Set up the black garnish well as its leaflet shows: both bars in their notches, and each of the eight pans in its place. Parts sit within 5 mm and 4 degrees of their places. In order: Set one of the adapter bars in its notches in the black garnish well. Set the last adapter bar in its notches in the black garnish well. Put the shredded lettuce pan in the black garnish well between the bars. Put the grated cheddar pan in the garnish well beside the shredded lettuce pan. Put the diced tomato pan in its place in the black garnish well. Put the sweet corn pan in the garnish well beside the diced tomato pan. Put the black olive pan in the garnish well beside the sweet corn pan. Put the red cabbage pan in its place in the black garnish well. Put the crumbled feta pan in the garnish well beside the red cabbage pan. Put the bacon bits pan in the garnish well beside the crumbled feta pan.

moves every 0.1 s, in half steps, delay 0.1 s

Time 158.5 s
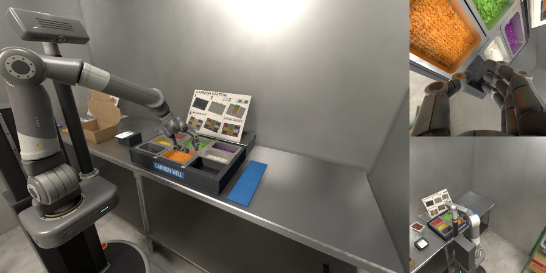C524 R482602447551585513582447522024t500476676i530522678m500522678r470522678e369508388

R491500516502496499500
R479500534503492501500
R467502554504486499500
R458502570508478497500
R448502587509468496500
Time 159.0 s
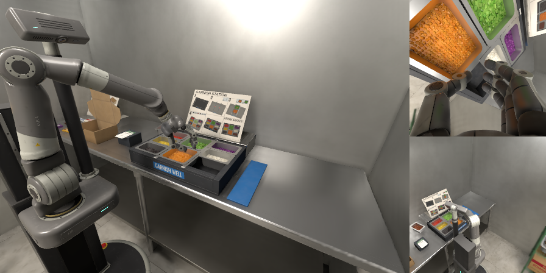C524 R476602458550584522579445528024t500476676i530523678m500522678r470522678e367508389

R441502601511462495500
R439504608508458494500
R439504608505454494500
R439504608503452493500
R440504610500454493500
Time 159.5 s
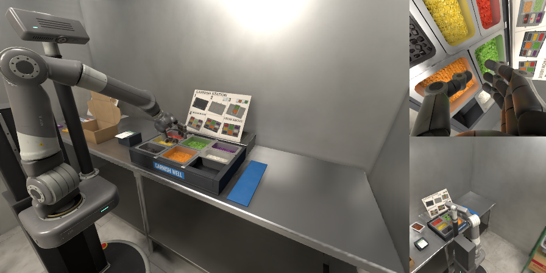C524 R461603485543580543562440551024t500476676i530523678m500522678r470522678e372509388

R440504610495456493500
R441502609489458495500
R445502604487462495500
R446502598486468497500
R447500595486474500500e575536560
